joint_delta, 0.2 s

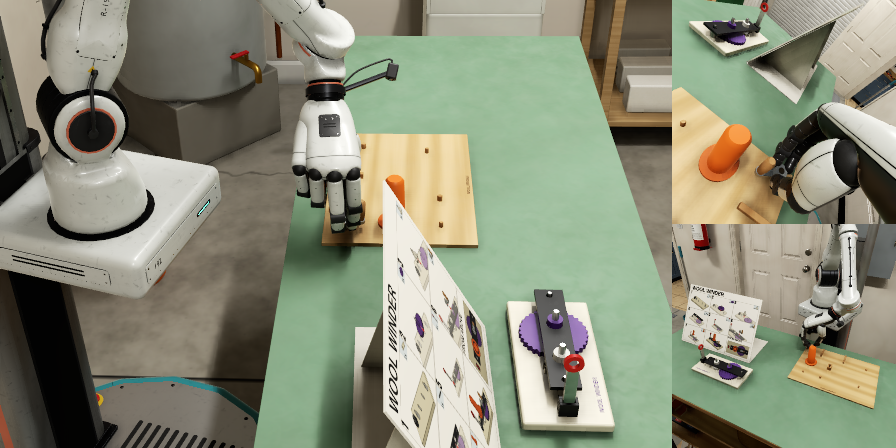R joints -45 14 129 -59 71 121, 414 170 42, 0 0 -100, 38 -93 0, 9, tips 22 52 175, 34 82 177, 9 84 177, -14 60 80, -31 59 72. Torso joints 542. Base. Camera 879 -1083 981, -29 76 -58, 94 34 -2

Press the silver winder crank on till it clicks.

R511477496492514461491t502523492i497487495m499488495r500500500l501500500 B500500500
